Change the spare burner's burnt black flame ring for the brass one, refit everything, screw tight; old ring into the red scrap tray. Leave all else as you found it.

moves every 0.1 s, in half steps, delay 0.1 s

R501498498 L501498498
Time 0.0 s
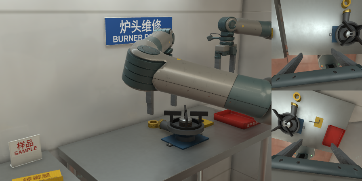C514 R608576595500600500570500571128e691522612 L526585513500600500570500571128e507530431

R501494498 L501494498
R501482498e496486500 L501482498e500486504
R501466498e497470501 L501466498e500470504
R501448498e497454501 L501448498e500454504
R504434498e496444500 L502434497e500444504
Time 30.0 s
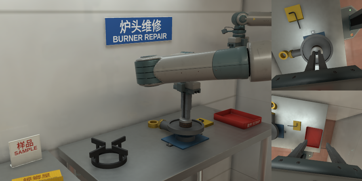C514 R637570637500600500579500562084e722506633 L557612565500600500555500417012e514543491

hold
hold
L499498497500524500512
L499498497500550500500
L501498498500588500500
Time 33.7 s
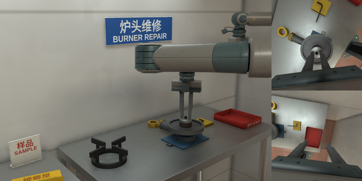C514 R637570637500600500579500562084e722506633 L557612564500600500595500469024e513532492

L501498498500450500500
L501498498500412500500
L501498498502382501500
L501498498500364500500e500506500
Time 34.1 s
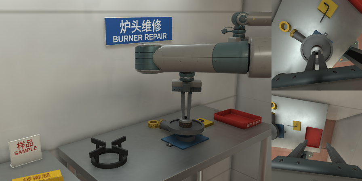C514 R637570637500600500579500562084e722506633 L557612564500600500600500499012e513533492

L501498498500354500500
L501498498500350500500
L501498498500350500500
L501498498500350500500e500508500
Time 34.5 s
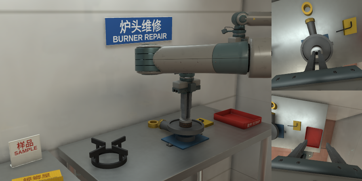C514 R637570637500600500579500562084e722506633 L557612564500600500571500571012e513534492

L501498498500350500500
L501498498500348500500
L501498498500348500500
L501498498500348500500e500508500
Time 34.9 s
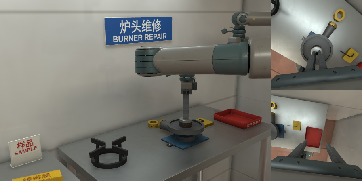C514 R637570636500600500579500562084e722506633 L557612564500600500506500600012e513535492

L501498498500350500500
L501498498500350500500
L501498498500350500500
L501498498500348500500e502508504
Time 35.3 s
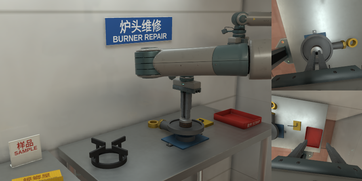C514 R637570637500600500579500562084e722506633 L557612564500600500430500572012e513536492

L501498498500348500500
L501498498500348500500
L501498498500348500500
L501498498500350500500
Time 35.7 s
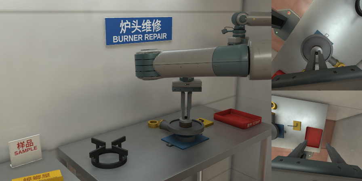C514 R637570637500600500579500562084e722506633 L557612564500600500400500497012e513538492

L501498498500350500500e502512501
L501498498500350500500
L501498498500348500500
L501498498500348500500e502508504
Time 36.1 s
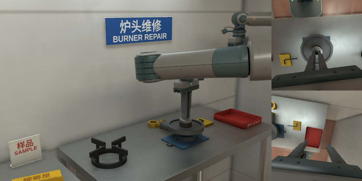C514 R637570637500600500579500562084e722506633 L557612564500600500435500424012e514540491

L501498498500348500500
L501498498500348500500
L501498498500356500500
L501498498500396500500
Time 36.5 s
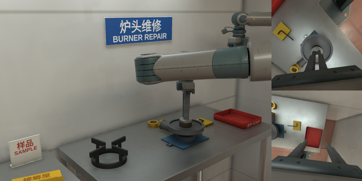C514 R637570637500600500579500562084e722506633 L557612564500600500513500401012e514541491

L501498498500440500500
hold
hold
hold
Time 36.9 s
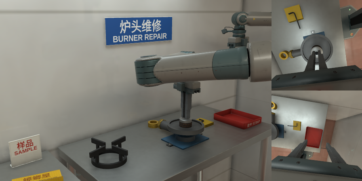C514 R637570637500600500579500562084e722506633 L557612564500600500555500417012e514543491

hold
L501498498500524500512
L501498498500550500500
L501498498500588500500e501490506
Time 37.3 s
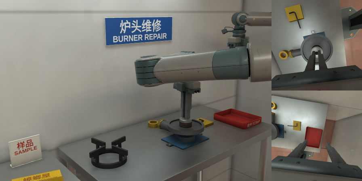C514 R637570637500600500579500562084e722506633 L557612564500600500554500416017e514543491

L501498498500618500500
L501498498500636500500
L502500497500646500500
L501498498500650500500e499490502
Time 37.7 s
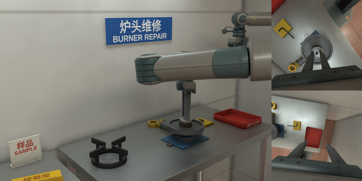C514 R637570637500600500579500562084e722506633 L557612565500600500491500400024e514541492

L501498498501650498500
L501498498501650498500
L500498496500650500500e499486502
L499498497500652500500
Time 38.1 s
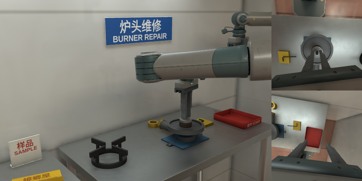C514 R637570637500600500579500562084e722506633 L557612565500600500427500431024e514540492

L501498498500652500500
L501498498500652500500
L501498498500650500500
L501498498501650498500e501490503
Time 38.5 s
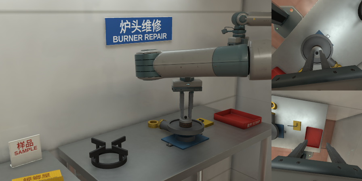C514 R637570637500600500579500562084e722506633 L557612565500600499400500508024e514538492

L501498498501650498500
L499498497500652500500
L499498497500652500500
L501498498500652500500
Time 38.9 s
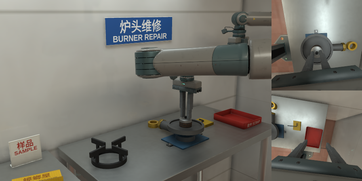C514 R637570637500600500579500562084e722506633 L557612565500600500439500579024e513536492

L501498498500650500500e501488506
L501498498500650500500
L501498498500650500500
L499498497500652500500
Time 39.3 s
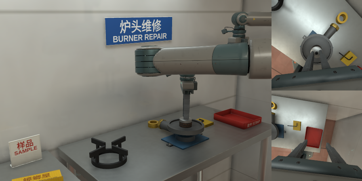C514 R637570637500600500579500562084e722506633 L557612565500600500527500596024e513534492

L499498497500652500500
L499498497500652500500e501492503
L501498498500650500500
L501498498500650500500
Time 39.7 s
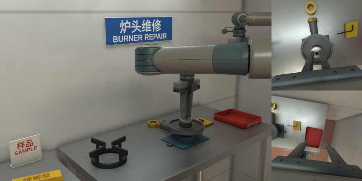C514 R637570637500600500579500562084e722506633 L557612564500600500585500553024e513533492

L501500498500644500500
L501500498500606500500
hold
hold
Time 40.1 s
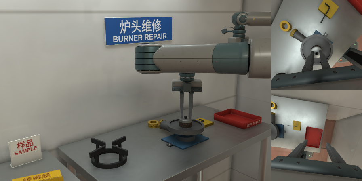C514 R637570637500600500579500562084e722506633 L557612565500600500598500480024e513533492

hold
hold
hold
L499498497500478500476
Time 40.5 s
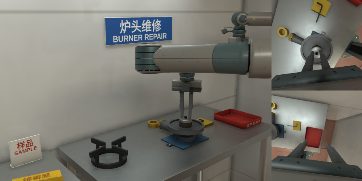C514 R637570637500600500579500562084e722506633 L557612565500600500595500469024e513533492

L499498497500450500500e501496503
L500498496500412500500
L499498497500382500500
L501496498500364500500
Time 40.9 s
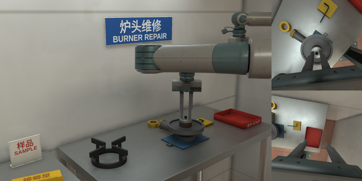C514 R637570637500600500579500562084e722506633 L557612564500600500600500491024e513532492

L501498498500354500500
L501498498500350500500
L501498498500350500500e500506500
L501498498500350500500
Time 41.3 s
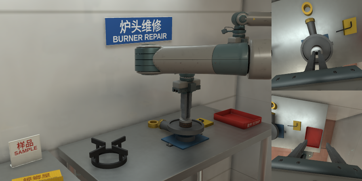C514 R637570637500600500579500562084e722506633 L557612564500600500578500563012e513534492

L501498498500350500500
L501498498500348500500
L501498498500348500500
L501498498500348500500e502508504
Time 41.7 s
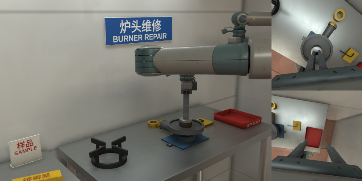C514 R637570637500600500579500562084e722506633 L557612564500600500496500600012e513535492

L501498498500350500500
L501498498500350500500
L501498498500350500500
L501498498500348500500
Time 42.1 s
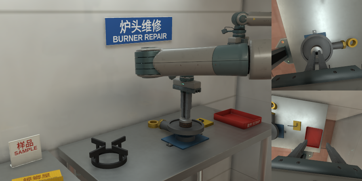C514 R637570637500600500579500562084e722506633 L557612564500600500423500564012e513537492

L501498498500348500500e502508504
L501498498500348500500
L501498498500350500500
L501498498500350500500
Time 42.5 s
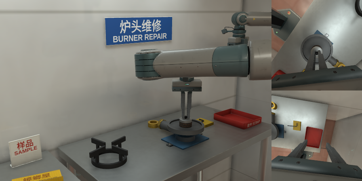C514 R637570637500600500579500562084e722506633 L557612564500600500401500486012e513538492

L501498498500348500500e502512501
L501496498500348500500
L501496498500348500500
L501496498500350500500e502512501
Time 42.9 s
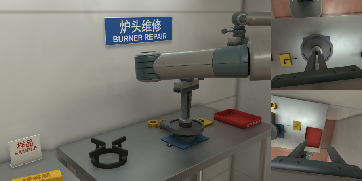C514 R637570637500600500579500562084e722506633 L557612564500600500435500424012e513539491

L501496498500350500500
L501498498500350500500
L501498498500356500500e502506504
L501498498500394500500
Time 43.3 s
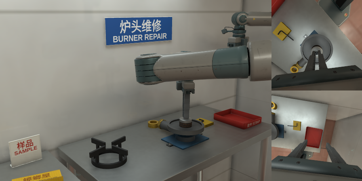C514 R637570637500600500579500562084e722506633 L557612564500600500512500401012e514541491

hold
L501498498500474500500
hold
hold
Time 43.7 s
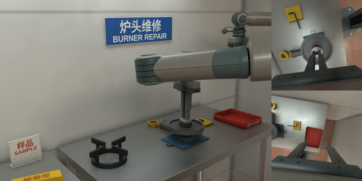C514 R637570637500600500579500562084e722506633 L557612564500600500555500416012e514542491

hold
L501498498500524500512
L503498499500550500500
L503498499500586500500
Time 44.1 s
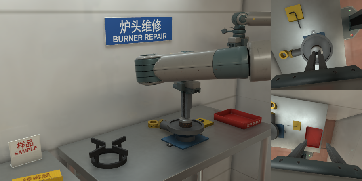C514 R637570637500600500579500562084e722506633 L557612564500600500551500414024e514541491

L501498498500614500500
L501498498500634500500
L499498497500642500500
L502498497500646500500e499488502
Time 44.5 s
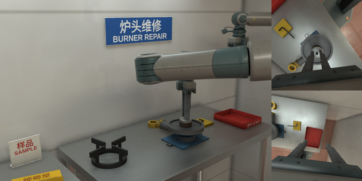C514 R637570637500600500579500562084e722506633 L557612565500600500502500400024e514541492

L502498497501646498500
L502498497501646498500
L499498497500646500500
L498498499500646500500e499488502
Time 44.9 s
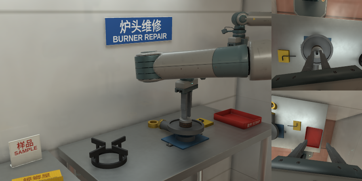C514 R637570637500600500579500562084e722506633 L557612564500600500430500429024e514539492

L500498500500646500500
L501498498500646500500
L502498497500646500500
L502498497501648498500
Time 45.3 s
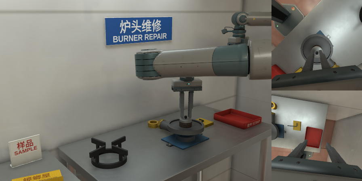C514 R637570637500600500579500562084e722506633 L557612565500600499400500502024e514537492

L499498497501648498500e501490503
L499498497500646500500
L499498497500646500500
L501498498500646500500
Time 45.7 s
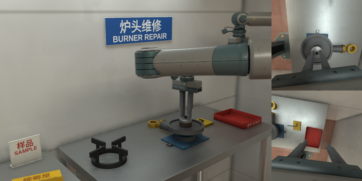C514 R637570637500600500579500562084e722506633 L557612564500600500432500574024e513536492

L501498498500640500500
L501498498500602500500
L501498498500558500500
hold
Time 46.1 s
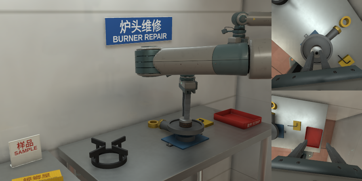C514 R637570637500600500579500562084e722506633 L557612564500600500500500600024e513535492

hold
hold
hold
L499498497500478500476e501496503
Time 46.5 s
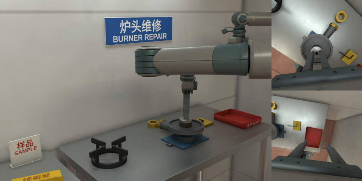C514 R637570637500600500579500562084e722506633 L557612565500600500511500599024e513535492

L499498497500450500500
L501498498500416500500
L501498498500390500500
L501498498500374500500
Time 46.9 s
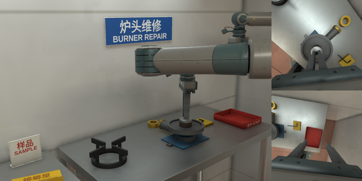C514 R637570637500600500579500562084e722506633 L557612564500600499489500599012e513535492

L501498498500366500500e500506500
L501496498500364500500
L501496498500362500500
L501496498500362500500
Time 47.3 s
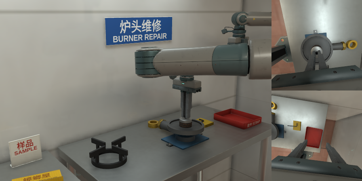C514 R637570637500600500579500562084e722506633 L557611565500600499427500568012e513536492

L502496497500362500500
L502496497500362500500
L502496497500362500500e502506504
L502496497500362500500
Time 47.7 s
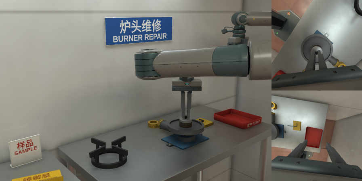C514 R637570637500600500579500562084e722506633 L557611565500600500400500499012e513537492

L502496497500362500500
L502496497500362500500
L502494497500362500500
L504494498500362500500
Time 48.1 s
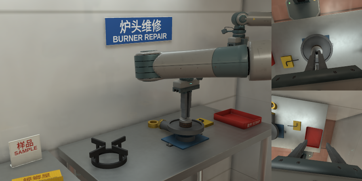C514 R637570637500600500579500562084e722506633 L557611565500600500428500430012e513539491

L504494498500362500500e502506504
L504494498500362500500
L504494498500370500500
L504494498500404500500
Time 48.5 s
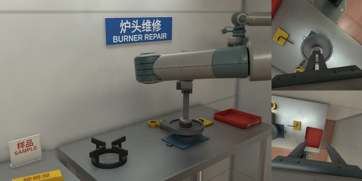C514 R637570637500600500579500562084e722506633 L557611564500600500496500400012e513540491

hold
hold
hold
hold
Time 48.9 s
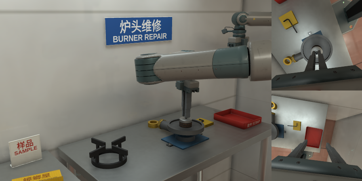C514 R637570637500600500579500562084e722506633 L557611564500600500537500407012e514541491

hold
L499498497500500500540
L499498497500500500540
L501498498500500500540
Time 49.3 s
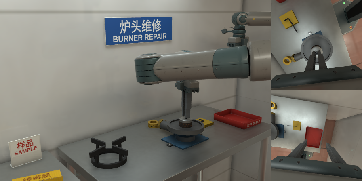C514 R637570637500600500579500562084e722506633 L557611564500600500537500407027e514541491

L501498498500500500534
hold
hold
L501500498
